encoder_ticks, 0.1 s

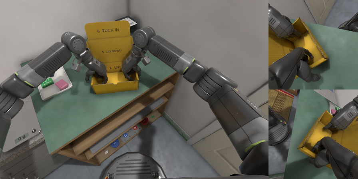R joints 69 12 -62 70 73 -87 -46, 514 -28 871, 4 -29 -95, -10 95 -30, 9, tips 15 30 123, 16 64 125, 6 44 67, -10 42 60, -21 41 54. L joints 64 35 -60 86 76 -88 -40, 495 170 870, -4 36 -93, -12 93 36, 41, tips 15 -8 124, 15 -85 125, 6 -44 75, -10 -40 66, -21 -39 60. Torso joints 284. Base. Head -2 52. Camera 86 -14 1366, 58 -2 -82, -4 -100 -1
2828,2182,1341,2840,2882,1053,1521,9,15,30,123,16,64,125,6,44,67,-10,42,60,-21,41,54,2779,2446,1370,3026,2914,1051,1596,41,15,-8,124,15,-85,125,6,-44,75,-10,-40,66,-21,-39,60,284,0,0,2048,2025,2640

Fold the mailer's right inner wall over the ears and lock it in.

2825,2184,1340,2833,2884,1053,1513,0,17,54,115,19,42,116,6,44,66,-10,42,59,-21,41,53,2774,2438,1356,3018,2900,1053,1599,57,15,-8,124,13,-115,118,6,-44,75,-10,-40,66,-21,-39,59,283,0,0,2048,2024,2640
